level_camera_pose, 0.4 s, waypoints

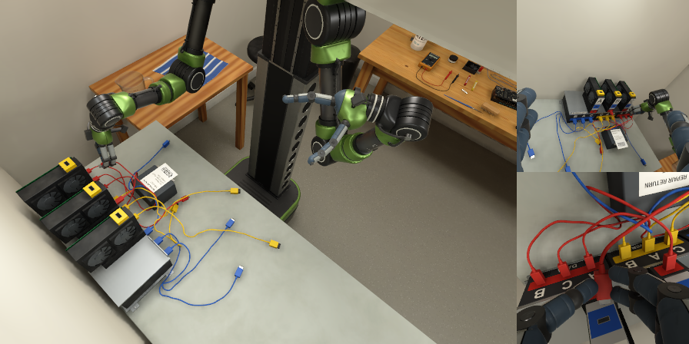R -459 909 624, -7 94 -34, 67 -21 -72, 10, tips 0 -13 144, 12 14 146, -12 14 146. L 134 509 460, -91 29 -29, -38 -34 86, 126, tips 0 75 145, 12 -74 147, -12 -74 147. Base. Camera 1934, 6 83 55, 100 -7 0
R385727406493594466567479428010t500500500i500500500m500500500 L533627365409529471462466586126t500500500i500500500m500500500 B500500500

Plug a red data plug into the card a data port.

R379737403503599488576490436000t500528484i500473486m500472485 L534627365
